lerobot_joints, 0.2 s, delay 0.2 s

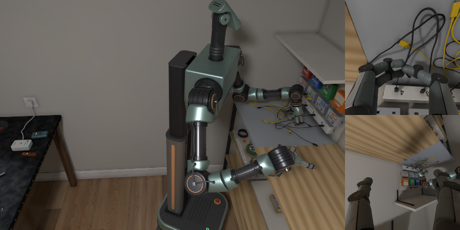R joints 11 41 122 86 -80 -127, 476 -177 286, 30 76 -58, -93 36 0, 126, tips 0 -75 146, 12 74 147, -12 74 147. L joints 8 23 104 15 -98 -57, 502 374 73, 23 14 -96, -50 87 0, 0, tips 0 8 130, 12 -5 131, -12 -3 131. Torso joints 799. Base. Camera 324 -1097 1096, -32 73 -60, 91 40 0
{"right_j1.pos": 10.7, "right_j2.pos": 40.6, "right_j3.pos": 121.6, "right_j4.pos": 85.6, "right_j5.pos": -80.2, "right_j6.pos": -126.9, "right_grip.pos": 100, "right_thumb_x.pos": 0.0, "right_thumb_y.pos": -74.9, "right_thumb_z.pos": 145.6, "right_index_x.pos": 11.5, "right_index_y.pos": 73.7, "right_index_z.pos": 146.7, "right_middle_x.pos": -11.5, "right_middle_y.pos": 73.7, "right_middle_z.pos": 146.7, "left_j1.pos": 8.2, "left_j2.pos": 22.6, "left_j3.pos": 104.4, "left_j4.pos": 14.8, "left_j5.pos": -98.4, "left_j6.pos": -56.8, "left_grip.pos": 0, "left_thumb_x.pos": 0.0, "left_thumb_y.pos": 7.7, "left_thumb_z.pos": 130.3, "left_index_x.pos": 11.5, "left_index_y.pos": -4.6, "left_index_z.pos": 131.0, "left_middle_x.pos": -11.5, "left_middle_y.pos": -3.1, "left_middle_z.pos": 131.4, "t1.pos": 799.0, "forward.pos": 0.0, "left.pos": 0.0, "turn_left.pos": 0.0}

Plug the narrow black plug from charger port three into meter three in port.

{"right_j1.pos": 10.7, "right_j2.pos": 40.6, "right_j3.pos": 121.5, "right_j4.pos": 85.6, "right_j5.pos": -80.2, "right_j6.pos": -126.9, "right_grip.pos": 100, "right_thumb_x.pos": 0.0, "right_thumb_y.pos": -74.9, "right_thumb_z.pos": 145.6, "right_index_x.pos": 11.5, "right_index_y.pos": 73.6, "right_index_z.pos": 146.8, "right_middle_x.pos": -11.5, "right_middle_y.pos": 73.6, "right_middle_z.pos": 146.8, "left_j1.pos": 5.9, "left_j2.pos": 22.2, "left_j3.pos": 117.2, "left_j4.pos": 14.1, "left_j5.pos": -104.0, "left_j6.pos": -59.3, "left_grip.pos": 0, "left_thumb_x.pos": 0.0, "left_thumb_y.pos": 2.5, "left_thumb_z.pos": 127.1, "left_index_x.pos": 11.5, "left_index_y.pos": -1.6, "left_index_z.pos": 129.3, "left_middle_x.pos": -11.5, "left_middle_y.pos": 1.9, "left_middle_z.pos": 129.2, "t1.pos": 799.0, "forward.pos": 0.2, "left.pos": 0.1, "turn_left.pos": 0.0}
